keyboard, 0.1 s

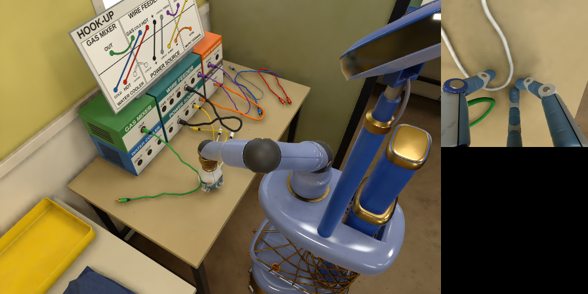R -81 1096 713, -1 100 5, 40 5 -91, 27, tips 0 -44 147, 9 5 146, -10 5 146. Base. Camera 1911, -3 76 64, 100 4 0

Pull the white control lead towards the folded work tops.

> z3 index -5 -2 -2
